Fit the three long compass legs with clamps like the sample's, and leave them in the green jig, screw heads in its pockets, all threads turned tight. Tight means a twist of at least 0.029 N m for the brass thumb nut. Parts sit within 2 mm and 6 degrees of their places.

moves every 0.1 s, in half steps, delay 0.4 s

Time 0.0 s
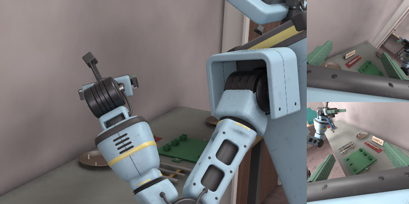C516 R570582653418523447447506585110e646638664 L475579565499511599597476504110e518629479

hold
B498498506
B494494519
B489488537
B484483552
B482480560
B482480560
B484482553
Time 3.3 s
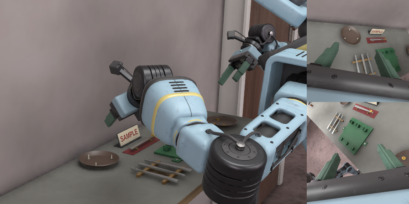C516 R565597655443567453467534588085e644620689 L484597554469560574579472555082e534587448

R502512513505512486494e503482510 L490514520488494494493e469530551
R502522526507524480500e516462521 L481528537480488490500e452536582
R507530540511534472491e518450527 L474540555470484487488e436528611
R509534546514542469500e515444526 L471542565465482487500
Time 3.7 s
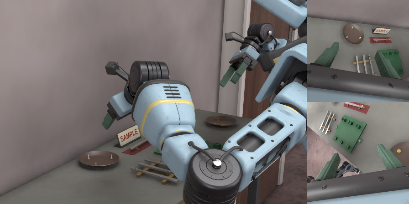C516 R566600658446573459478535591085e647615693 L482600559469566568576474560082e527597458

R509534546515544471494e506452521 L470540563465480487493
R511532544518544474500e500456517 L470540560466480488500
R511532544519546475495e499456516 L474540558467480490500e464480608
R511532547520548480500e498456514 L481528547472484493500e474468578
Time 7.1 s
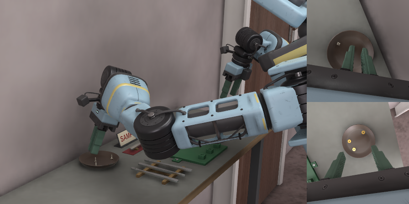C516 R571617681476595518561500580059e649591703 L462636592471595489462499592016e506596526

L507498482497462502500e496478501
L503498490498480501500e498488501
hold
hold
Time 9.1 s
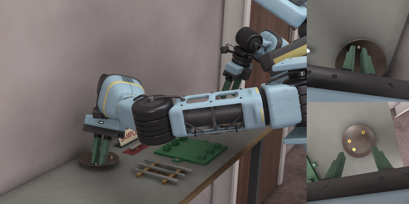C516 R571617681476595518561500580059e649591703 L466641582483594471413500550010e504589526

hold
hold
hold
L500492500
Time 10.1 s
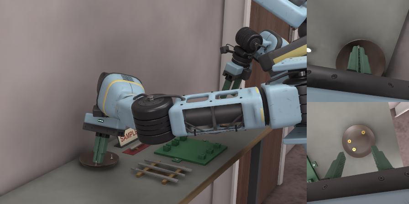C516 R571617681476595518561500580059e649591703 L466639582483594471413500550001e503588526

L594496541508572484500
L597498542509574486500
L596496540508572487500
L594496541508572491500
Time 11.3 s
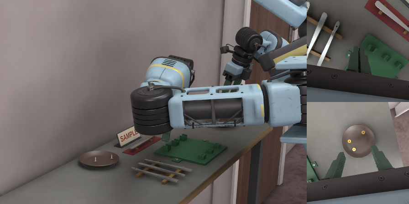C516 R571617681476595518561500580059e649591703 L517630603487599506529498596002e502583525

L590498539509568516500
L569508531508552511500
L545518519506534508500
L522522509504516505500
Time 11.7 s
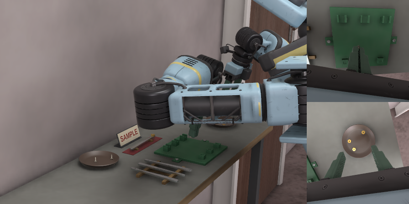C516 R571617681476595518561500580059e649591703 L538628612489597522576494565002e504582534

L505518504
L500510500
hold
hold
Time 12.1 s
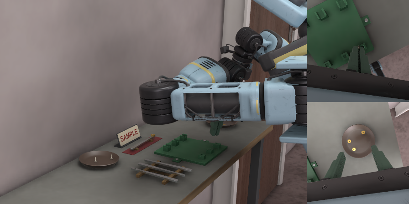C516 R571617681476595518561500580059e649591703 L554630618491594532595499530002e507583543

hold
L504506502500494500500
L510512503500488500500
L512514503500486500500e508504517
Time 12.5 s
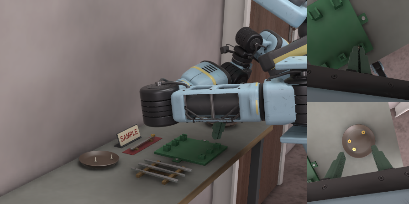C516 R571617681476595518561500580059e649591703 L555632619490594533596500528002e507585543

L510514503500486500500
hold
hold
hold
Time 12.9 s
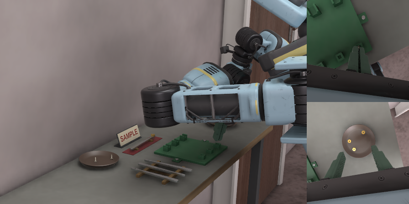C516 R571617681476595518561500580059e649591703 L556634619489594532594500533002e508586544

L502504499
L503508500
hold
hold
hold
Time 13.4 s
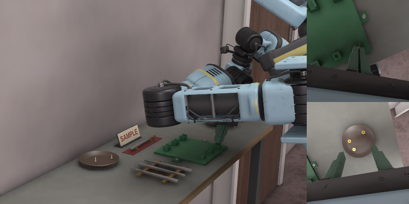C516 R571617681476595518561500580059e649591703 L557635619487594532593500538002e509586546

hold
L498502501
L498508501
L499512498
L499508498
hold
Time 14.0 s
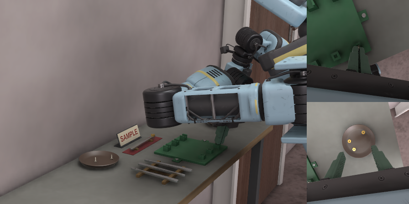C516 R571617681476595518561500580059e649591703 L557636619487594532593500538002e509587546

hold
L500508500497500500514
hold
L500502500
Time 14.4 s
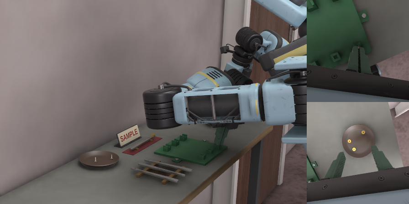C516 R571617681476595518561500580059e649591703 L557637619487594532593500538002e509587546

hold
hold
hold
L500492500
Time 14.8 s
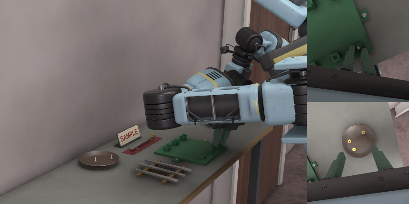C516 R571617681476595518561500580059e649591703 L557638620487594531593500538016e509588546

L500480500
L497462500
L490452497500504500500
L459464486497518500500
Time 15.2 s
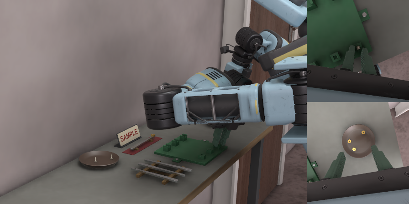C516 R571617681476595518561500580059e649591703 L557638619487594531593500538016e509588546

L423482475494532499500
L404496470494538499500
L400502468494540499500
L400504468496542498500
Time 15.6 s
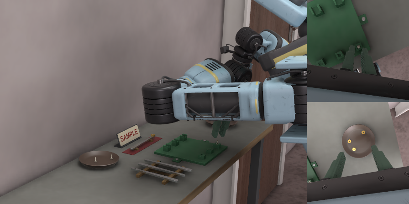C516 R571617681476595518561501580059e649591703 L555630619488594532594500535016e508584546

L400504468497542500500e489490423
L400506468497542500500
L400504471499542498500
L401504469502542499500
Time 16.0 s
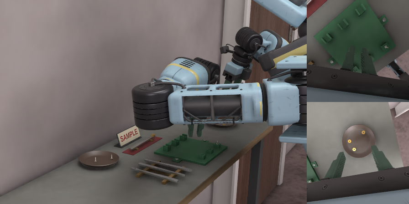C516 R571617681476595518561501580059e649591703 L534629613497596529600500507016e503581528

L400506468502544499500
L400504468502544499500
L399504469503542500500
L401504469504542499500
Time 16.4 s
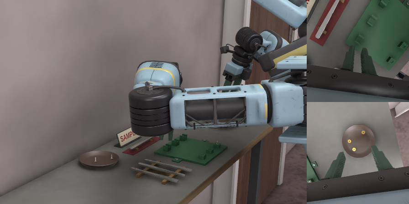C516 R571617681476595518561501580059e649591703 L513630606508596528597499477016e501580514

L404504470506542498500
L423512475504534499500
L444520482503524500500
L471520492
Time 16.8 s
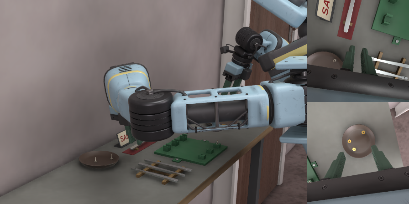C516 R571617681476595518561501580059e649591703 L490631600517595526585499448016e501581510

L490518497501504502500
hold
hold
L500500500
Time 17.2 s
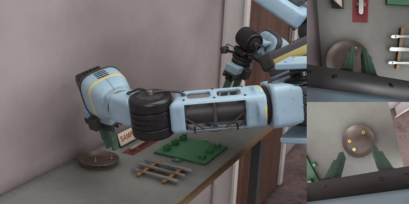C516 R571617681476595518561500580059e649591703 L475634595524594524571499430016e501582514

hold
L500502500
L499510498500492500500
L499518498500486500500
L499522498500482500500
L499520498500484500500
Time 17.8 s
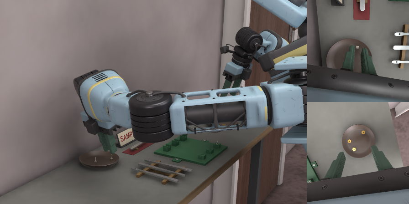C516 R571617681476595518561501580059e649591703 L475636595524594524571500429016e502583515

L499512498500490500500
L500504500
hold
hold
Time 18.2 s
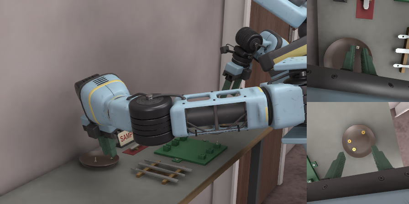C516 R571617681476595518561500580059e649591703 L475639595522594526577500436016e502585513

L500500500500500500497
hold
L500500500500500500497
hold
L500500500500500500497
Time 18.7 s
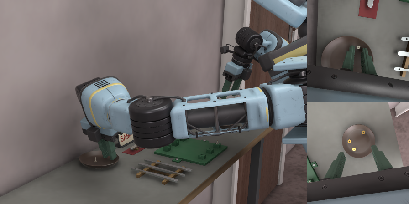C516 R571617681476595518561500580059e649591703 L475641595521594527580500439016e502586512

hold
L500500500500500500497
hold
hold
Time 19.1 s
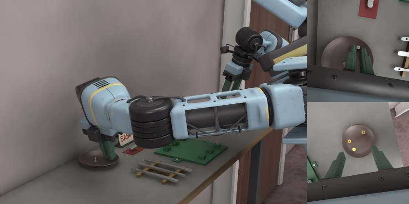C516 R571617681476595518561500580059e649591703 L475641595521594527580500439009e502586512

hold
L500490500
L501480502500500500507
L506462501
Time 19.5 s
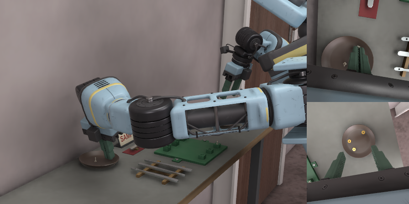C516 R571617681476595518561500580059e649591703 L475641595521594527580500439001e502586512

L517454502500498500500
L550464510500494500500e499480478
L585484516500492500500
L601494521500490500500
L604498521499490498500
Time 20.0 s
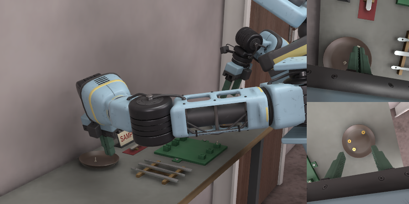C516 R571617681476595518561500580059e649591703 L475637595521594527580500439002e502584512

L604498521499490498500
L603498520500490500500
L603498520500490500500
L604498521499490498500
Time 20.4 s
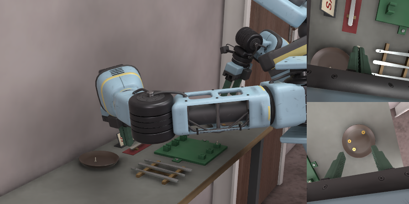C516 R571617681476595518561501580059e649591703 L491631598518594528583501444002e502581507

L604498521499490498500e497496530
L603498520500490500500
L603498520502490499500
L599500521502490499500
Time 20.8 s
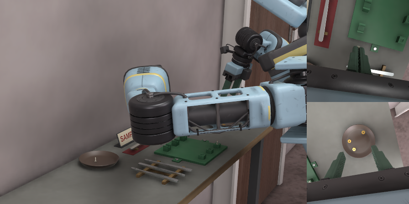C516 R571617681476595518561500580059e649591703 L513631602516594529587501451002e502582508

L578512516500492500500
L548522511
L524522505500498497500
L506518501502498499500
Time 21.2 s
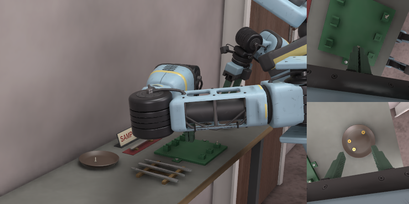C516 R571617681476595518561500580059e649591703 L536630606514594530590500457002e501582516

hold
L500504500
hold
hold
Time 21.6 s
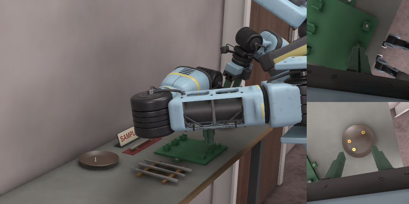C516 R571617681476595518561500580059e649591703 L548634608513594531592500461002e502585523

L500504497
L500506497
L500504497
L499502498
hold
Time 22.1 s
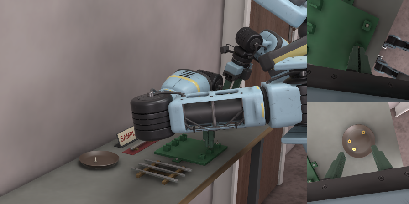C516 R571617681476595518561500580059e649591703 L548635608513594532592500461002e503586523

hold
hold
hold
L501502502
L501508502
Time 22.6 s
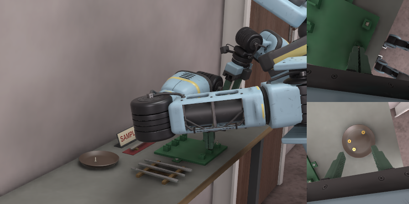C516 R571617681476595518561500580059e649591703 L548636607513594532592500461002e503586522

L500512500
L500508500
hold
L500506500
hold
L500506500497500500514
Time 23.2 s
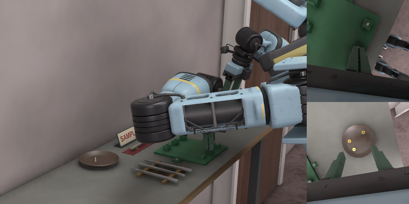C516 R571617681476595518561500580059e649591703 L548637608513594532592500461002e503587522

hold
hold
hold
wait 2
L500490500
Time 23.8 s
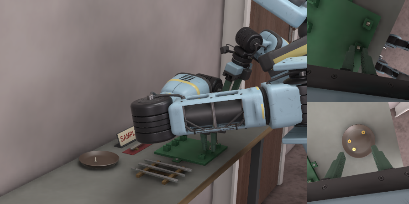C516 R571617681476595518561500580059e649591703 L548638608513594531592500461016e503587522

L499478498
L497462500501500502500
L490452497501500504500e494464499
L456456488498498511500e494454485
L420464478497496522500e494458469
